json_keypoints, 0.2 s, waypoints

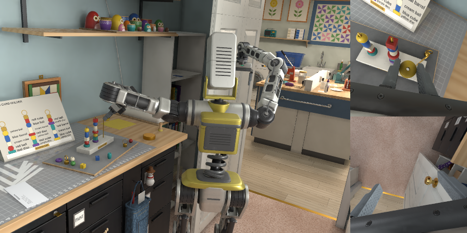R 471 -172 394, 0 0 -100, 0 100 0, 110. L 285 580 177, 13 65 -75, 98 -21 0, 32. Base. Camera -1425 215 719, 96 -1 -29, 1 -100 7
{"right": {"points": [470.9, -172.4, 513.6, 470.9, -237.4, 393.6, 471.1, -107.4, 393.6]}, "left": {"points": [268.5, 501.3, 266.4, 310.2, 574.2, 176.8, 258.9, 584.9, 177.0]}, "base": [0.0, 0.0, 0.000]}

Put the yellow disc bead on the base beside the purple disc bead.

{"right": {"points": [470.7, -172.5, 513.9, 470.8, -237.4, 393.9, 470.9, -107.4, 393.9]}, "left": {"points": [290.3, 505.9, 278.7, 326.4, 578.1, 189.4, 307.5, 584.7, 189.3]}}
